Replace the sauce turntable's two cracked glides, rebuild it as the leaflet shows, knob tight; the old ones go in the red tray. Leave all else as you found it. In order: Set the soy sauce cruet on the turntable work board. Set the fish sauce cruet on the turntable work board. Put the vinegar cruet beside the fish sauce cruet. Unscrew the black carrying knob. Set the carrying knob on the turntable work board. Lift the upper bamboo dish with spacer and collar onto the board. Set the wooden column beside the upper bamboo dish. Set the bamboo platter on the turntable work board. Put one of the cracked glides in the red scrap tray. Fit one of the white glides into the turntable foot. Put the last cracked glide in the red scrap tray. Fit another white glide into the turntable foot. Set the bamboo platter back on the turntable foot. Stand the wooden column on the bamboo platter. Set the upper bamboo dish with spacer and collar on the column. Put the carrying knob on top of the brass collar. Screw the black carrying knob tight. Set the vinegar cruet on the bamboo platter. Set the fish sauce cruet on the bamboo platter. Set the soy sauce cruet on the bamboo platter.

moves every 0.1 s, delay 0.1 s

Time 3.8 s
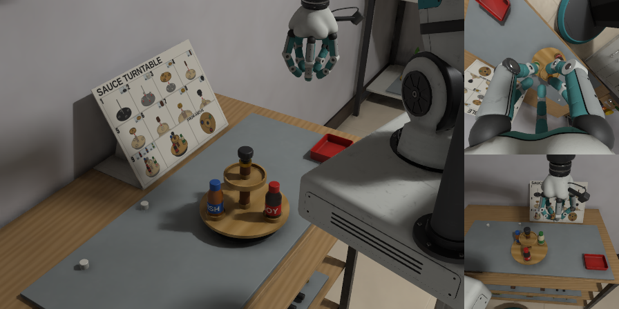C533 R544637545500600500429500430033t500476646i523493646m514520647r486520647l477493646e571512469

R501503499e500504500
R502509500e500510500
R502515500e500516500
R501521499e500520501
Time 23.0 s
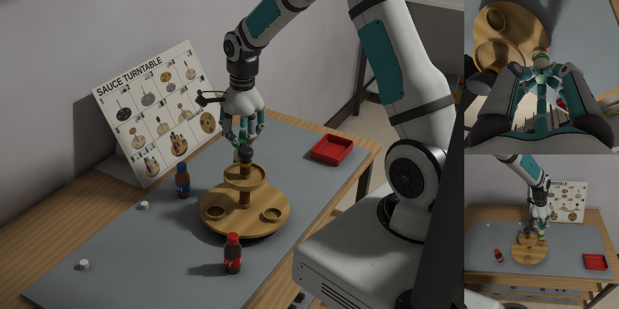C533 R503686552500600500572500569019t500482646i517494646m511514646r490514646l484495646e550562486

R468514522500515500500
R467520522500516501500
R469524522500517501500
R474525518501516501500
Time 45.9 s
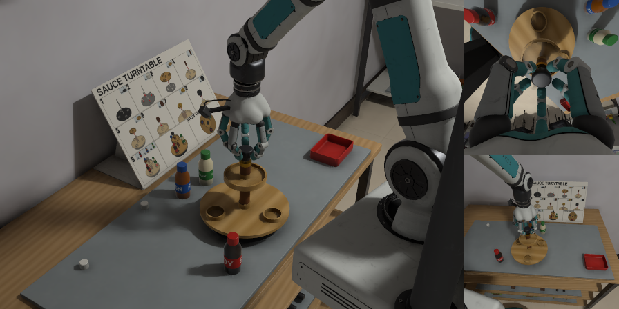C533 R509679528500600500570500571041t500472646i527491646m516524646r484523647l473491646e558550469

R501500500501552500500
R501499499501552500500r500499500
R501498499500542500500t500503501i497501501m499497501r503496500l503501501
R501499500500528500500t500504501m498496501r503495500l504501501
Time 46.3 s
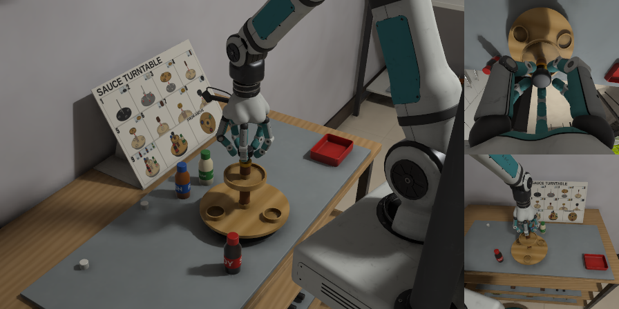C533 R509679528501600500600499507040t500472646i527491646m516523646r484522647l473491646e558550469

R501499500500515500500i496502500m498496500l504501500
Rt500505500i494502500m497495500r503495500l506502500
R501499500500501500500t500501500i494502500m496495500r500499500l506502500
Rm499499500r500499499l503501500
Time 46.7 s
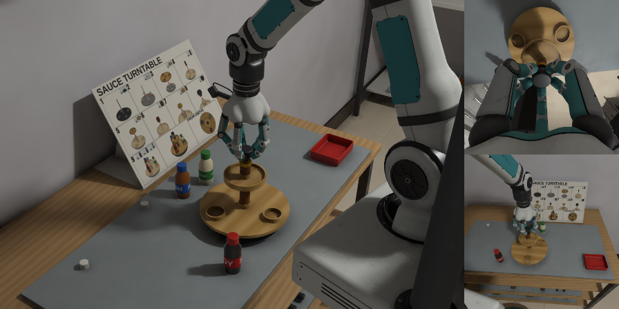C533 R508679528501600500600499493033t500475648i523493648m514520648r486520648l477492648e558550469

Rt500506498i494502497m496495497r505493496l506502497
R502500500500484501500t500511495i488504493m492489492r510487492l513504492
R502500499500463501500t500514493i484505490m489485490r513483489l518506489
R502499499500450500500t500512494i485504492m491487492r512485491l516505491
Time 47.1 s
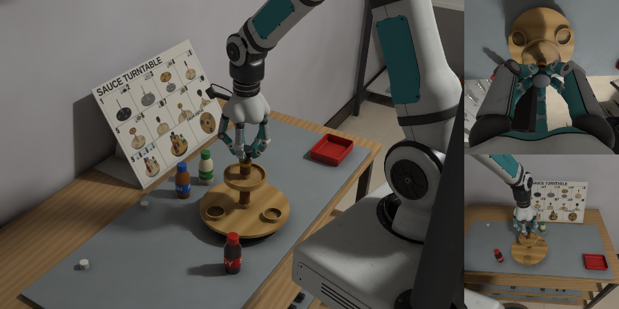C533 R508679528500600500598500519030t500477647i522493647m513519646r486519647l478493647e558550469

R501499500500447500500t500513494i484505491m490486491r512484490l517506491
R501499500500447500500t500514493i483505490m489485490l518506490
R502499500500447500500
R502499500500447500500
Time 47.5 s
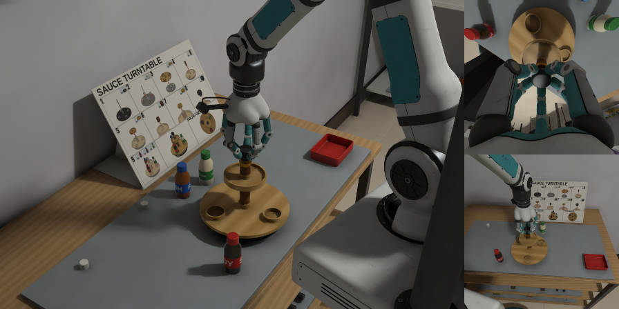C533 R508679528500600500555500584030t500477647i521493646m513518646r486518647l478493646e558550469

R502499500500448500500
R502499500500448500500
R502499500500447500500
R502499500499447500500
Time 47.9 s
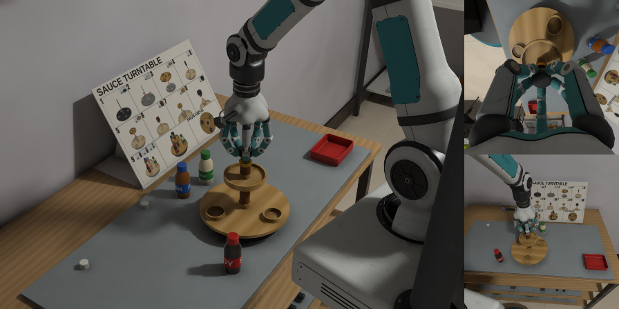C533 R508679528500600500479500598030t500477647i521493646m514518646r486518647l478493646e558550468

R502499500499447500500
R501499500500447500500
R502499500500447500500
R502499500500447500500
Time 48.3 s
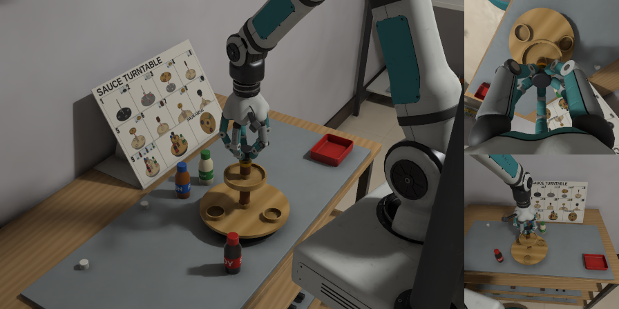C533 R509679528500600500416500554030t500477647i521493646m514518646r486518647l478493646e558550469

R501499500500447500500
R501499500500447500500
R501499500500447500500
R501499500500447500500
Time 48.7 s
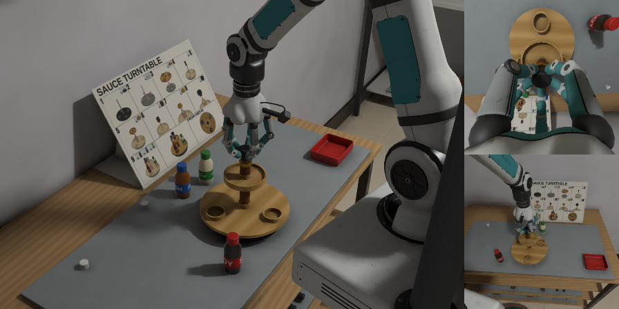C533 R509679528500600500403500477030t500477647i521493646m513518646r486518647l478493646e558550468

R501499500500447500500
R501499500500448500500
R501499500500448500500i483504491m489486491r513485490l518507490
R501499500500447500500
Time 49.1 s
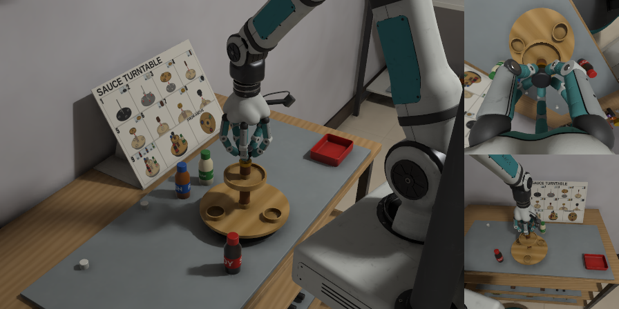C533 R509679528500600500448500415030t500477647i521493646m514518646r486518647l478493646e558550468

R501499500500447500500t500512494i484504492m490487492r512486491l516506491
R501499500500447500500t500505498i493502497m495494497r505493497l507502497
R501499500500447500500t500499500i500501500m499500500r499500500l500499500
R501499500500458500500i501500500m500501500
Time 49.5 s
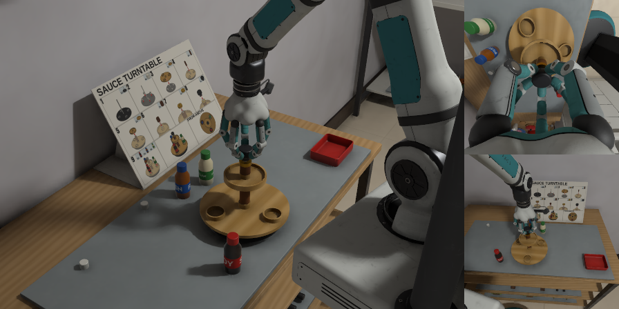C533 R509679528500600500524500403031t500476647i522493647m514519647r486519647l478493647e558550469

R501499500500476500500t500499500r500501500l499500500
R502500500500503500500i500499499m501500499r500501499
R502500500500532500500t500498499i501499499m501500499r500502499l498500499
R502499499500548500500t500495499i504498499m503503499r497504499l495499499
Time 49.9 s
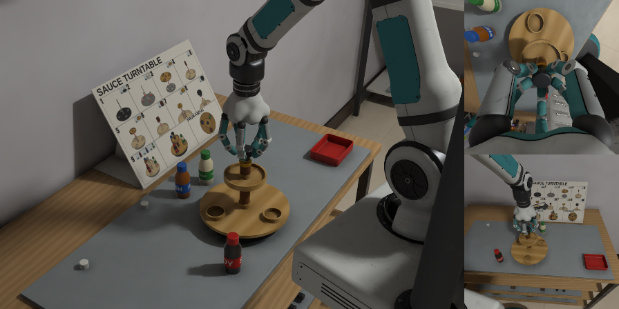C533 R509679528500600500523500403035t500475647i523493646m515520647r485521647l476493647e558550469

R501499499500552500500t500496500i504498500m503504500l495498499
R501499499501552500500m502503500r498502500l497499500
R501499500501552500500
R501499500500552500500
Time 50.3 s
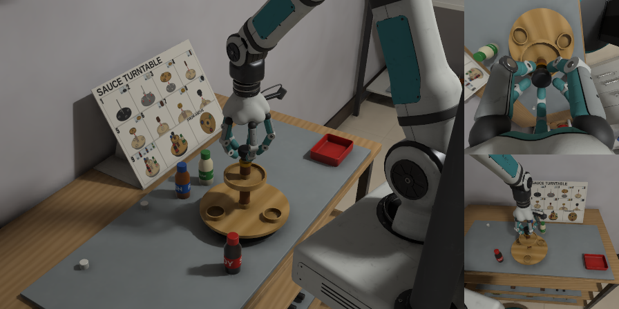C533 R509679528500600500448501415042t500471647i527491646m518524646r482524646l472491646e558550468

R501499500500553500500
R502500500500553500500
R502499500500552500500
R501499500500552500500
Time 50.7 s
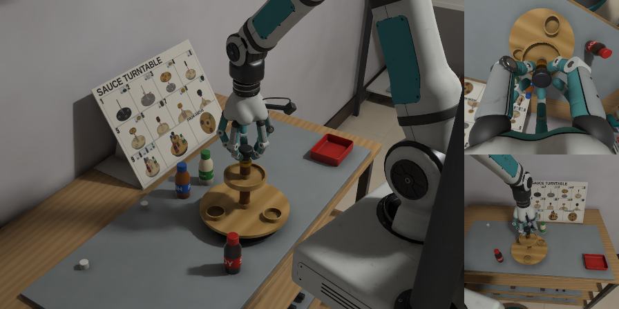C533 R509679528501600500403501477042t500471647i527491646m517524646r482524646l472491646e558550469

R501499500500552500500
R501500499500552500500
R501499500501552500500
R501499500501552500500
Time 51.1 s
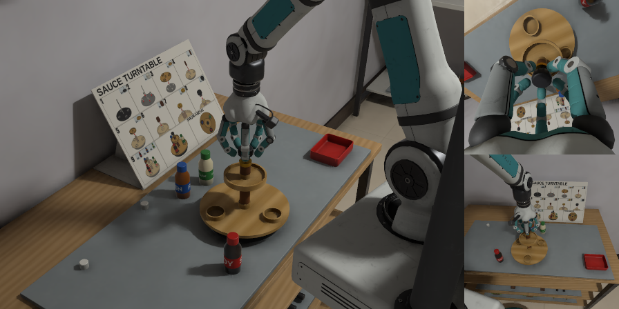C533 R509679528501600500415501553042t500471647i527491646m517524646r482524646l472491646e558550469

R502499500500552501500
R502499500500552501500
R501499500500553500500
R501499499500553500500
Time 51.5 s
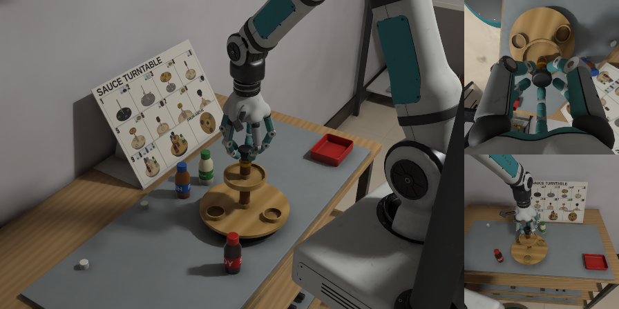C533 R509679528500600500478500597042t500471647i527491646m517524646r482524646l472491646e558550469

R501500499500552500500
R501499500500552500500
R501499500501552500500
R502499500501552500500
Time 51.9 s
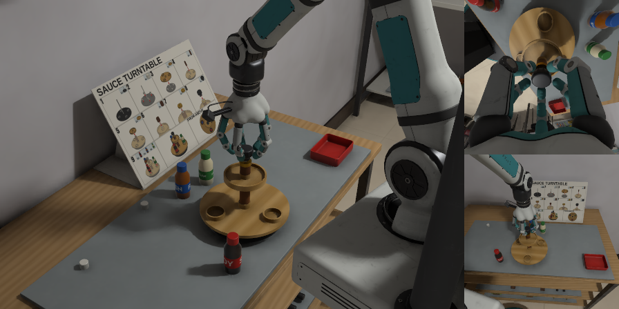C533 R508679528501600500553500585042t500471647i527491646m517524646r482524646l472491646e558550469

R502499499500552500500
R501499500500552501500
R501500500500552500500t500501499l499500500
R501499500500544500500t500505499i497501500m498498500r502498500l503501500
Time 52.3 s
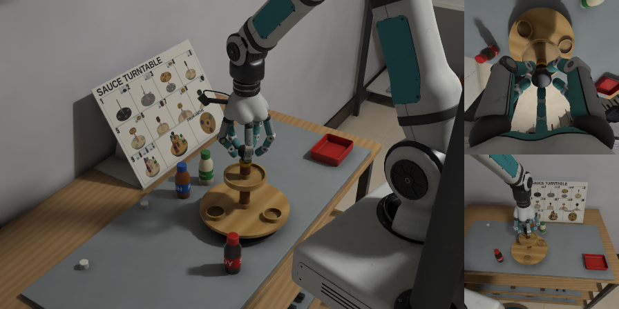C533 R509679528500600500597500522042t500471647i527491646m517524646r482524646l472491646e558550469

R501499500501530500500t500505500i496501500m497497500r503497500l504501500
R501499499501516500500r503497500
R501499499500506500500t500504500i496502500m497497500r503496500l504501500
Rt500499500i496502500m498496500r503496500l504501500
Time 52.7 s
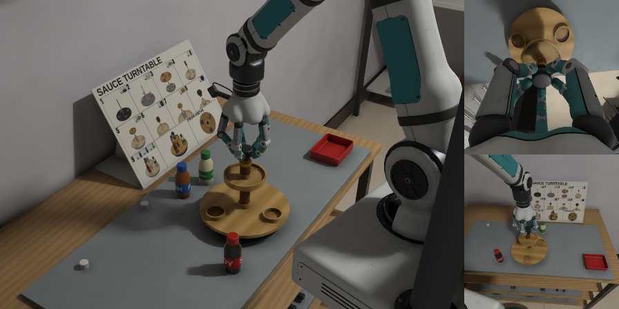C533 R508679528501600500600499493034t500476647i524492646m515521646r485521647l476492646e558550468

Ri496502500m498496500r501498500l504501500
Ri501500500m501500500r500500499l504501500
R502500500500486500500t500505498i495502497m497496497r504495497l505502497
R502500500500465500500t500511496i488504494m493490494r508489494l511504494
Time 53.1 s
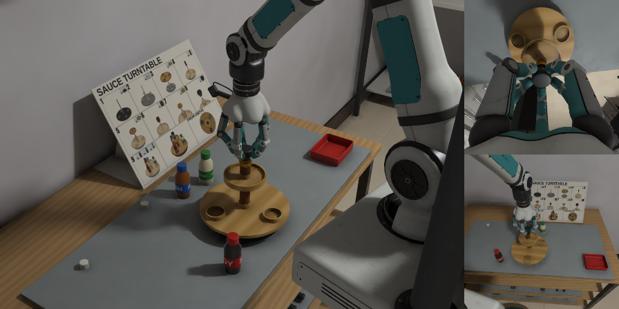C533 R509679528501600500600499501033t500475646i523493647m514520647r485520646l478492647e558550468

R501499500500452500500t500513495i483505492m490487492r510486492l514506492
R501499500500449501500t500510496i486504493m492489494r509488493l512505493
R502499500500448501500t500510495i485504492m492488493r510487492l514506492
R502499500500448500500t500511494i483504491m491486492r511486491l516507491
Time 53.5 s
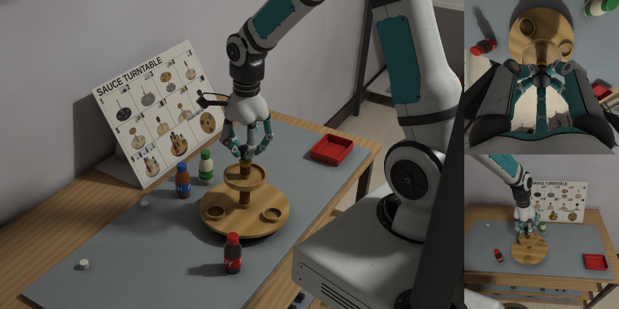C533 R509679528500600500573500568030t500477646i522494646m513519646r486519646l479492646e558550468

R501499500500448499500t500512494i482504491m491485491r512485490
R501499500499448500500
R502499500499448500500
R502499500500448500500
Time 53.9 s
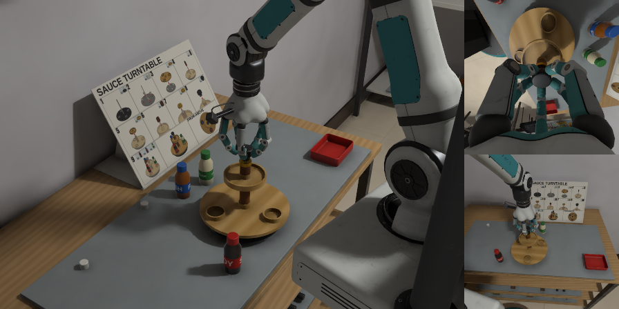C533 R509679528500600500504500600030t500477646i522494646m513518646r486519646l479492646e558550469

R501499500500448500500
R501499500500448500500
R501499500500448500500
R501499500500448500500
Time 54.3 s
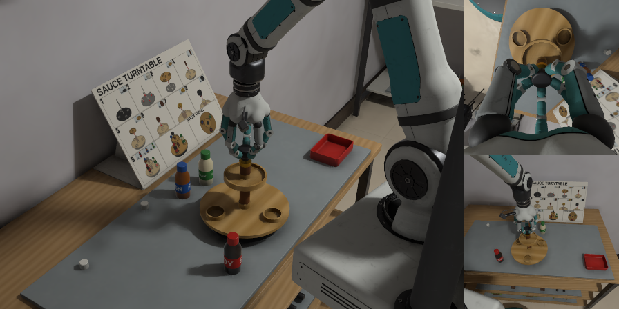C533 R509679528500600500432500574030t500477646i522494646m513518646r486519646l479492646e558550468

R501499500500448500500
R502499500500448500500
R502499500500448500500
R501499500500448500500
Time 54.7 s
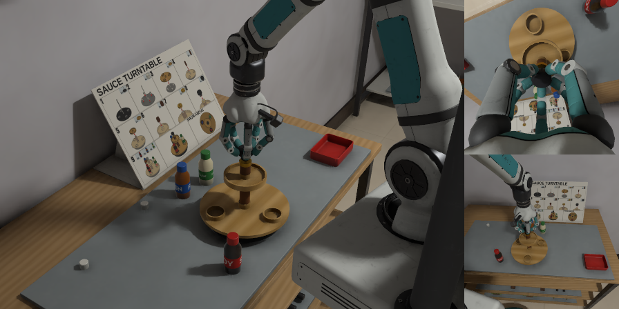C533 R509679528500600500400500504030t500477646i522494646m513519646r486519646l479492646e558550468

R501499500500448500500
R501499500500448500500
R501499500500448500500
R501499500500448500500m490486492l515508492
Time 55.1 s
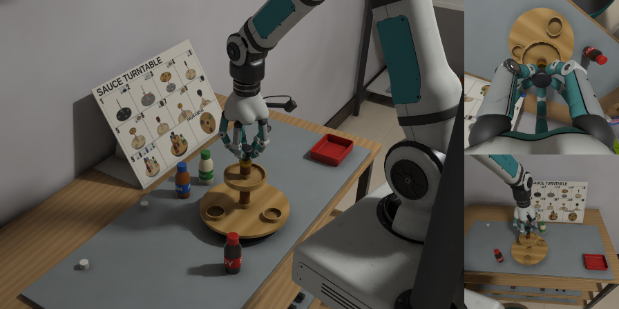C533 R508679528500600500426500433030t500477646i522494646m513518646r486519646l479492646e558550469

R502499500500448500500
R502499500500448500500
R501497500500462500500
R501494499500483500500
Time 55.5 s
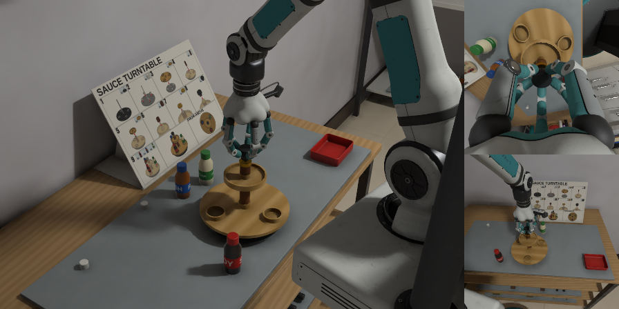C533 R508679528501600500487500401030t500477646i522494646m513519646r487519646l479493646e558550468

R502494499
hold
R501498500
hold
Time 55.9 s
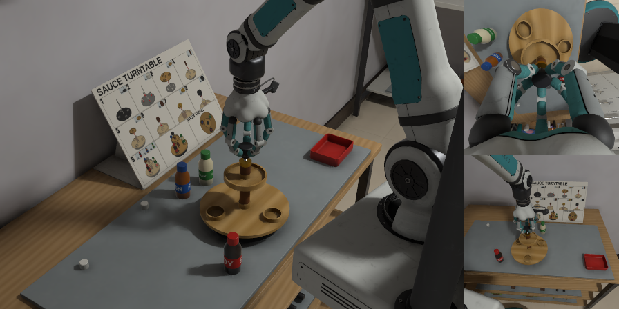C533 R509677528501600500490500400030t500477646i522494646m513519646r487519646l479493646e558549468

R501499500
R502494500500501500500
R504487501500503500500
R510489506500506501500
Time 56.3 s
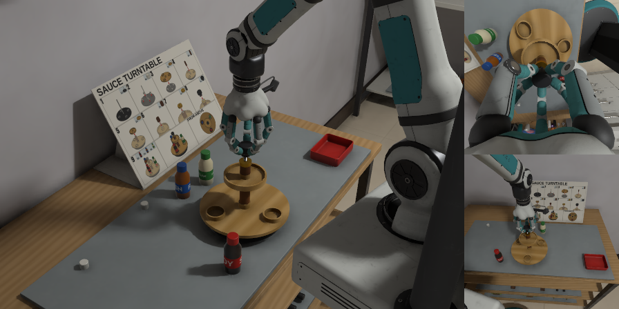C533 R509675528501600500488500401030t500477646i522494646m513519646r487519646l479493646e560549467

R519500511500510500500
R526514515500513500500
R530525518500516500500
R532531518500518500500
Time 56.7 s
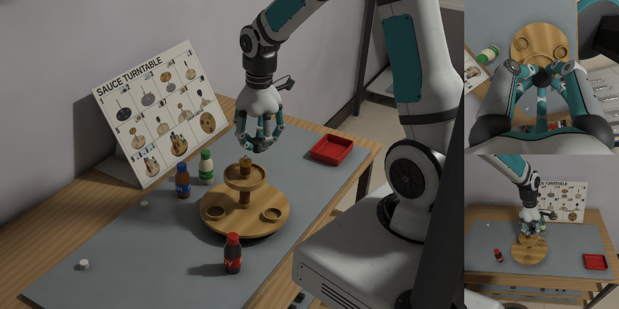C533 R519680534500600500470500405030t500477646i522493646m513519646r487519646l479493646e561550471

R531533518501519500500
R530534517501519500500i482504490r511484490l514507492
R529535517501518500500
R528536517501518500500
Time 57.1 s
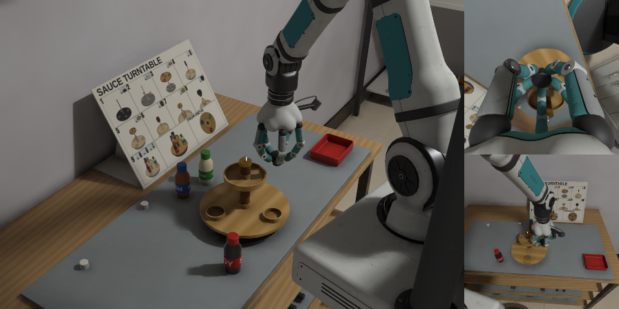C533 R531695542500600500444500417030t500477646i522493646m513518646r486519646l479493646e561555483

R528536516501519500500
R527537515500519500500
R526538514500518500500
R522536513501517500500
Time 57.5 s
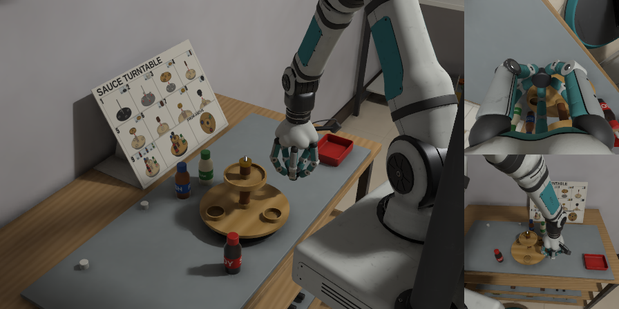C533 R543712550500600499423499436030t500477646i522493646m513518646r486519646l479493646e562565496

R518531510501515500500
R512524506501510499500
R506517502501505499500i483503491m490487492r510485491l513506493
R501509500t500506497i491502496m495494496r505492496l507503497
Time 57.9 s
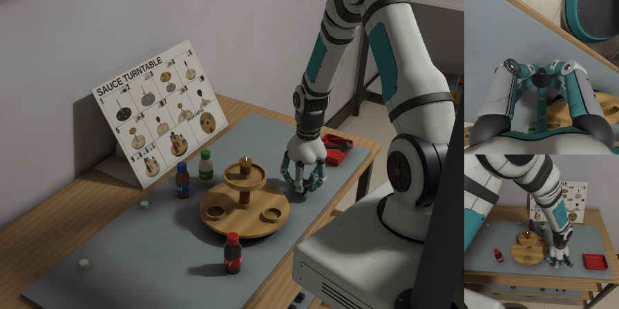C533 R548723553500600500414500449030t500477646i522493646m513518646r486519646l479493646e563572504

Rt500499500i499500500m500499500r501500500l501500500
Ri501500500m500501500r500501500l499500500
Rm500501500r500501500
Rt500499500i501500500m500501500r499501500l499500500
Rm501501500r499501500l499500500
Rt500495500i505498500m503504500r497504500l494499500
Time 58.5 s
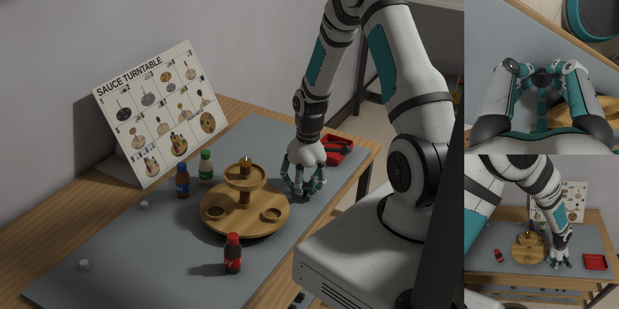C533 R548724553500600500414501449034t500475646i524493647m514520646r485521646l477491646e562573504

Rt500493500i506497500m504505500r497504500l493499500
Rt500495500i505498500l495499500
Rt500498500
hold
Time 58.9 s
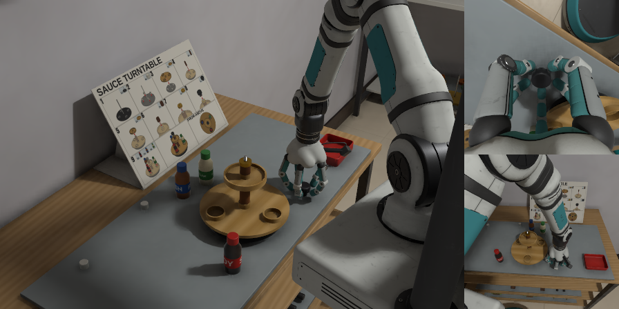C533 R548724553500600500414501449045t500469646i530491647m518525646r482525646l471490646e562573504

hold
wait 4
R500490499
R500479499500501501500t500498500i502499500m501501500r498502500l498499500
R498465498500506501500t500495500i505498500m503504500r496505500l494498500
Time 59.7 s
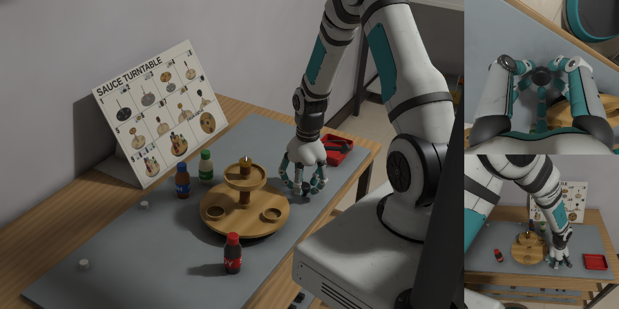C533 R548720553500600500414500449046t500469646i530490647m518525646r482525646l471490646e563570502

R495456496500512500500t500491500i508497500m505507500r494508500l491497500
R488452493500516500500t500489500i510497500m507509500r494509500l489497500
R481453491499518500500t500489500i511496500m507510500r493510500l489497500
R475456489499518500500t500489500i512496500m507510500r493510500l489496500
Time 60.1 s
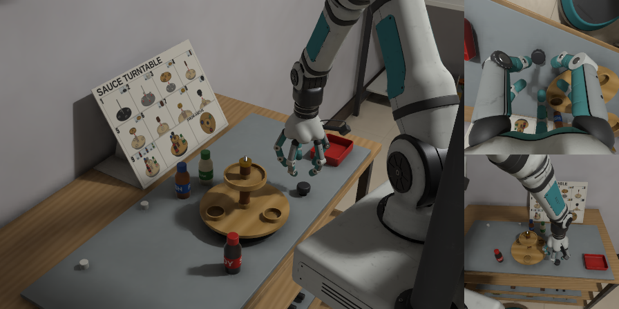C533 R543700550500600501405500470068t500457647i540487647m525534646r475534647l460487646e564559489

R470459488499518500500t500489500i512496500m507510500r493510500l488496500
R466462487499518500500t500488500i512496500m507510500r493510500l488496500
R464466485500518500500t500488500i512496500m507510500r493510500l488496500
R462470481500518500500t500488500i511496500m507510500r493510500l488496500
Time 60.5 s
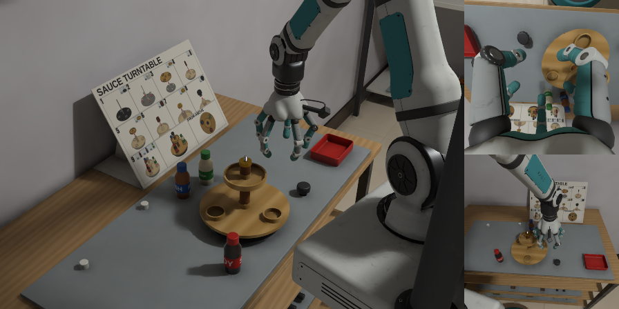C533 R528684545500600501400500497096t500443647i553483647m533545647r467545647l447483647e562552477

R462474477499517501500t500491500i509497500m506508500r494508500l491497500
R465481472499517501500
R469487470500516500500
R477494474500512500500
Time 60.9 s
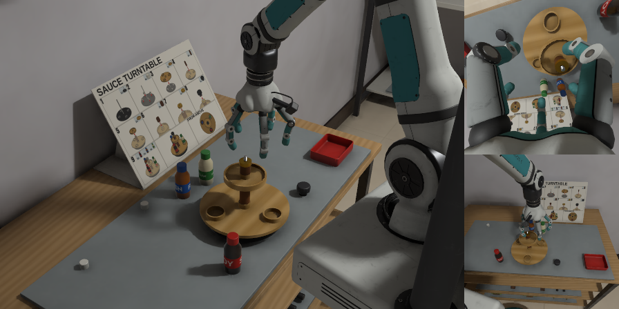C533 R513675533501600501402501522114t500435647i562480647m538553647r462553647l438480647e560549469

R486498482499508501500
R494500491499505501500
hold
hold
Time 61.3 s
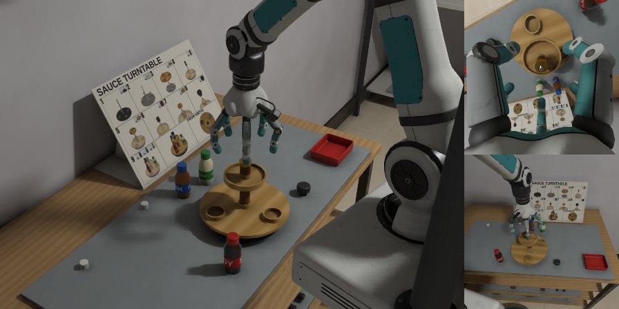C533 R508675528500600500405500530115t500435647i562480647m538553647r462553647l438480647e559549467

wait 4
R502499500
hold
hold
hold
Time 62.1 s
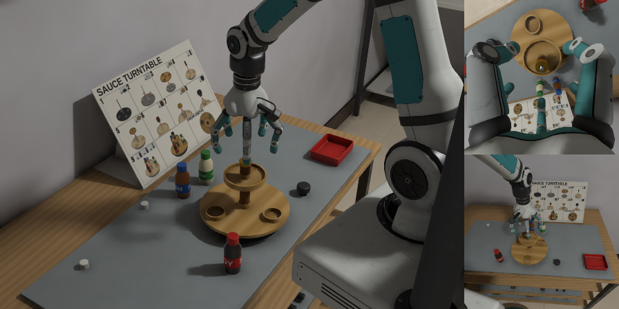C533 R509675528500600500405500530115t500435647i562480647m538553647r462553647l438480647e559549467

R501510500
R501522500
R501533500
R501538500
